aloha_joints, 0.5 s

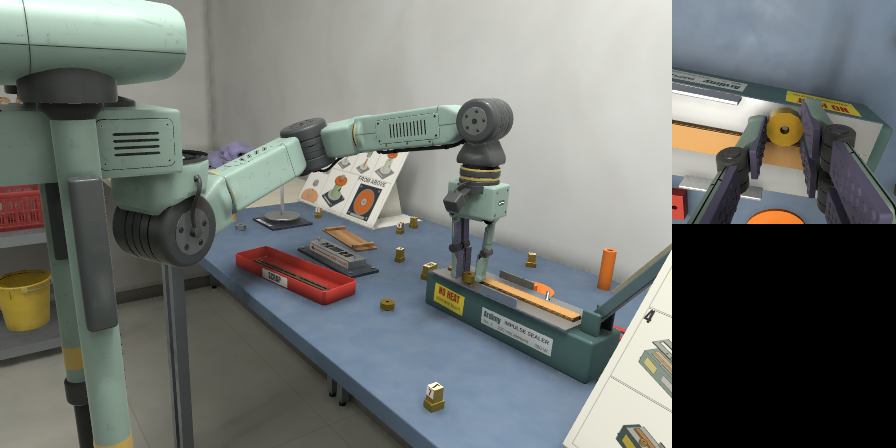R joints -27 103 77 100 75 100 93, 672 -206 950, 0 0 -100, -18 98 0, 24. Torso joints 617. Base. Camera 17 -745 1246, 55 79 -27, 82 -56 2
[-0.474, 1.802, 1.350, 1.750, 1.303, 1.738, 1.631, 0.20, 0.617, 0.000, 0.000, 0.000]

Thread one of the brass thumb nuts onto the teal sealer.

[-0.463, 1.745, 1.311, 1.758, 1.348, 1.785, 2.724, 0.13, 0.618, 0.000, 0.000, 0.000]
